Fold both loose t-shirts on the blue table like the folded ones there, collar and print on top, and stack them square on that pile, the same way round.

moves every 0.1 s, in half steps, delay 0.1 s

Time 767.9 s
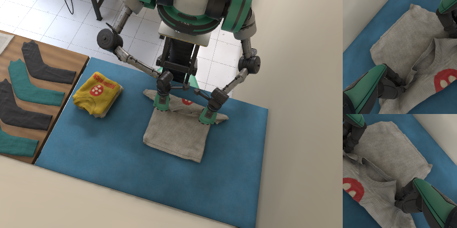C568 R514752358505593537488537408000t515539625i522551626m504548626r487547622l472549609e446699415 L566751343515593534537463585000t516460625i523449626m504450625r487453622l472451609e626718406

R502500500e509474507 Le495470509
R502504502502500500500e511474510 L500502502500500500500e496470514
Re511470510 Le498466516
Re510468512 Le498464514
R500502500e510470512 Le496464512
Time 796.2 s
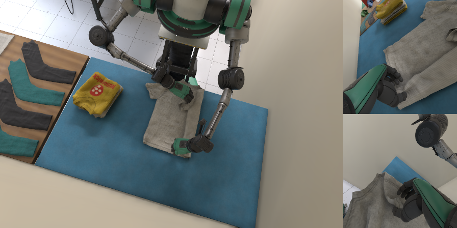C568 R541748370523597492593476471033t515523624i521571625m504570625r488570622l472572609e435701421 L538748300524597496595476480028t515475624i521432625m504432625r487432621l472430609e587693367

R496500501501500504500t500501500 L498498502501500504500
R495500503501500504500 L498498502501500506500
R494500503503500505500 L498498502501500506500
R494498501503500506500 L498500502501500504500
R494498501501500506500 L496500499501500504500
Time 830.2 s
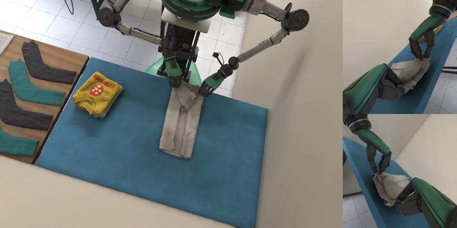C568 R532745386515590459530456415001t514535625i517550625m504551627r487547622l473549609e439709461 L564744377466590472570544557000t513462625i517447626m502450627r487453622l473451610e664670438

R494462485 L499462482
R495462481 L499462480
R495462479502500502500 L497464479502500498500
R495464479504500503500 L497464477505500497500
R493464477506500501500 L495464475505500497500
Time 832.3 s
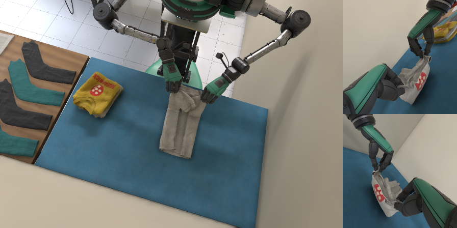C568 R526720365511594467531465411001t514534625i517550625m504551627r487547622l473549609e440692446 L560719356473594478572535560000t513462625i517447626m502450627r487453622l473451610e659666428

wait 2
R500498500502500500500 B503500500
B509500500
R500500498 B518500500
B525500500
B531500501
B535500501
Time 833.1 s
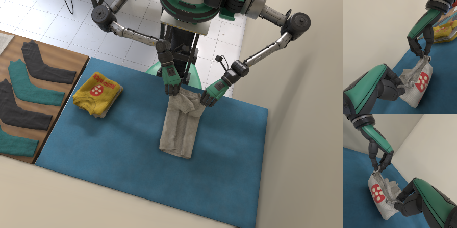C568 R525720359511594468531466411001t514534625i517550625m504551627r487547622l473549609e438692439 L558719350473594478572535560000t513462625i517447626m502450627r487453622l473451610e657666421

B536500500
B535500500
B532500500
B527500500
B519500500
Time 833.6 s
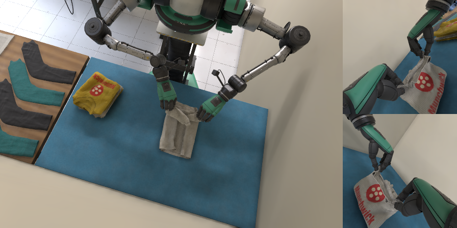C568 R520720340512594468531466411001t514534625i517550625m504551627r487547622l473549609e433692421 L553719331474594478572534560000t513462625i517447626m502450627r487453622l473451610e653666403

L501496504500502500500 B511500501
hold
hold
hold
L500500500
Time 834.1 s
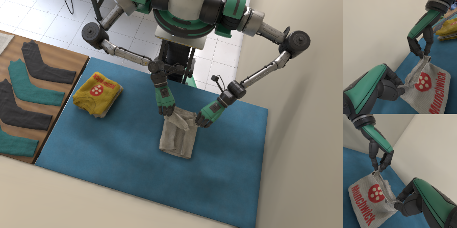C568 R519720336511594468531466411001t514534625i517550625m504551627r487547622l473549609e432691415 L552719326473594478573534559000t513462625i517447626m502450627r487453622l473451610e651666398

hold
hold
hold
hold
hold
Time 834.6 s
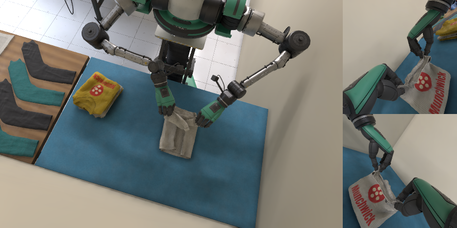C568 R519720335512594468531466411001t514534625i517550625m504551627r487547622l473549609e432692415 L552719326473594478573534559000t513462625i517447626m502450627r487453622l473451610e651666398

hold
hold
R499500492502500500500 L499500492502500498500
R498502484504500501500 L496502483503500496500
R495502477506500503500 L495504479503500496500
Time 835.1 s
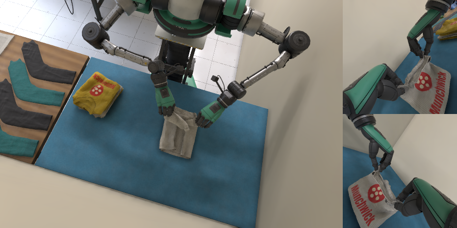C568 R518720334511594469531467411001t514534625i517550625m504551627r487547622l473549609e432691415 L552719325474594479573533560000t513462625i517447626m502450627r487453622l473451610e651666398

R495504475506498503500 L495506475505500495500
R496506473508498503500 L494506473505500493500
R494508471508500503500 L492506471505502493500
R494510469508500503500 L494508469505502493500
R494512469510498503500 L495510467505500493500
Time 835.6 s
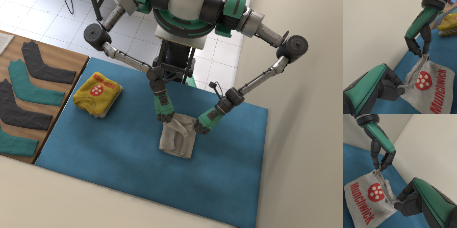C568 R517722327509596475532474409001t514534625i517550625m504551627r487547622l473549609e435689411 L550721318480597484575526560000t513462625i517447626m502450627r487453622l473451610e646665391

R495512467510498503500 L493512467505500493500
R495514467510500503500 L492514469507500491500
R496516469510500503500 L494516469507500491500
R496516469509500505500 L494518469505502491500
R496518471509498505500 L494520471505502491500
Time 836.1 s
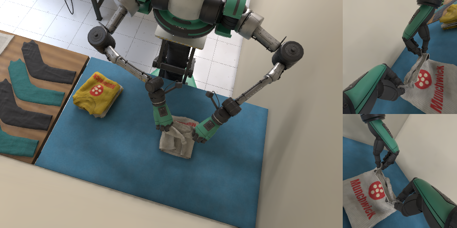C568 R515727318505599486534485407001t514534625i517550625m504550627r487547622l473549609e442687405 L549726308488599490578515561000t513462625i517447626m502450627r487453622l473451610e637665381

R496520471510498503500e523490481 L494520471505500491500
R496524473510500503500 L496522473507500491500e466496471
R496524473510500503500 L495526475507500493500
R497526475510500503500 L495526475505500493500
R497526477510500503500 L497528477505500493500
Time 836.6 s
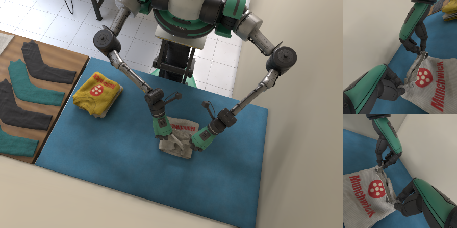C568 R514733311502600494535494407001t514534625i517550625m504550626r487547622l473549609e447686401 L548732302495600496579506561000t513462625i517447626m502450626r487453622l473451610e630665375

R497528479507498505500 L497526479505502493500
R497526481508498503500 L497526481505502493500
R498526486508500503500 L496524483503500492500
R498522486506500503500 L498522488503500494500
R499520490506500503500 L497520490503500494500
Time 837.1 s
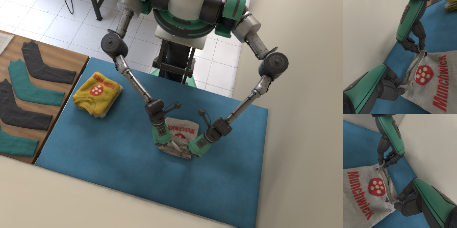C568 R513740307499600502536503407001t514534625i517550625m504550626r487547622l473549609e456687398 L547739297502600501579498561000t513462625i517447626m502450626r487453622l473451610e622668370

R499516492 L499516492503500496500
R501510496 L499510496
L500502498500500498500
hold
hold
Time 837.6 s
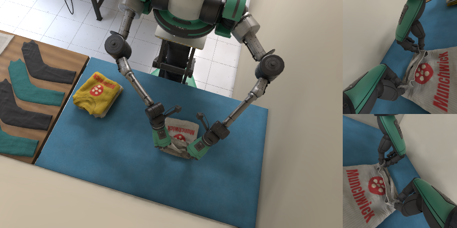C568 R513743305498600504536505407001t514534625i517550625m504550626r487547622l473549609e459687397 L547742296504600503579495561000t513462625i517447626m502450626r487453622l473451610e619669368

hold
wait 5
R500500500502500500500
hold
R500498500
hold
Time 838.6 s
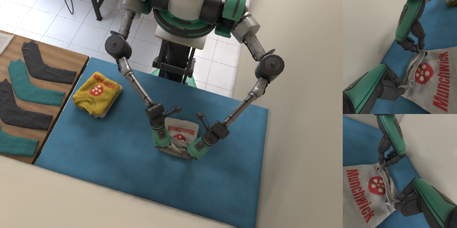C568 R513743305498600505536505407001t514534625i517550625m504550626r487547622l473549609e460687397 L547742296504600503579495561000t513462625i517447626m502450626r487453622l473451610e619669368

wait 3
Rt503522492i503489496m500495497r500504500l499503500 Lt504480492i503514495m502505497r500497500l499497500
Rt502507497i503503500m499507499r499515502l498513501 Lt502496497i504500499m501494499r500492500l497487501
Rt501493499i502512500m500514499r498523502l499519501 Lt501510499i503486500m500481501r499481501l498480501
Rt500489499i501519500m500518499r500515499l500520500 Lt500514499i501483499m501484499r500481500l500481500
Rt499486500i501521499m500515500r502508498l501511499 Lt500516501i500483499m501486499l502489499
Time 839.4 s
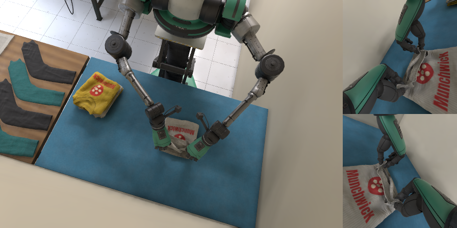C568 R513743305498600505536505407005t516535624i520553626m504557625r486560624l471560610e460687397 L547742296504600503579495561005t515463624i521444626m503442626r487444622l470439611e619669368

Rt499493500i501512499m500508500r502505498l501506499 Lt500508501i500492500m501495499r501493499l502494499
Ri500504500m500502500 Li500498500
Ri500499500
R501500496498500500500 L498500498500500502500t500499500
R501500492496500499500 L495500493497500504500i500501500
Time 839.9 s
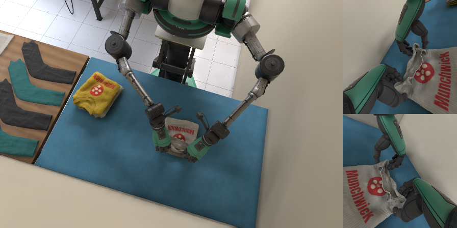C568 R513743305498600505536505407033t515523624i521571625m504571625r488571621l472573609e460687397 L547742296504600503579495561033t515478625i521429625m504430626r488429621l473427610e619669368

R504502488494500497500 L491502489497500506500
R504502484492498497500 L492502487495500505500
R503502482492498497500 L492502485495500505500
R501500482492500497500 L490500484495500507500
R501500482490500497500 L490500484493500507500
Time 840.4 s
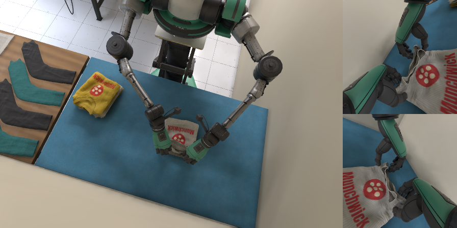C568 R514744301500600500537500407033t515523624i521570625m504571625r488571621l472573609e461688396 L545743292500600500580500561032t515477625i521430625m504430626r488429621l473427610e617671367

R501500482490500497500 L492500483493502507500
R501500482490500497500 L492500483493502509500
R501502482490500497500 L492502483493500509500
R500500484489500494500 L492500485493500509500
R498500486489500494500 L494500485493500509500
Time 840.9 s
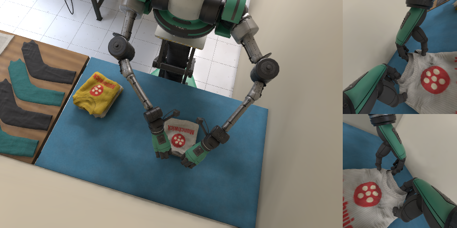C568 R514744296503600492537491408033t515523624i521570625m504571625r488571621l472573609e463689396 L542743288492600494580510560032t515477625i521430625m504430626r488429621l473427610e616675367

R496500485488500496500 L496500485493500509500
R496500487488500496500 L498500488493502509500
R497498490490498497500 L498498488493502509500
R497498492492498497500 L499498490495500507500
R497494492494500497500 L499494492
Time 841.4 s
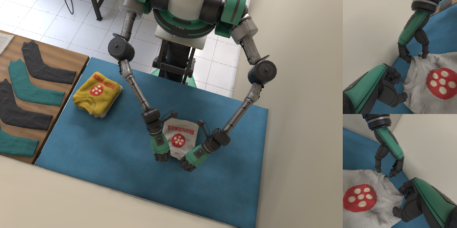C568 R513744292507598482537480409033t515523624i521570625m504571625r488571621l472573609e462691397 L540743284484598488579520558032t515477625i521430625m504430626r488429621l473427610e616679368

R495488493 L499486492498500502500e496492497
R495478493 L501478492
R495472495 L503474492
R494472497 L505474495
R492472497 L505472495
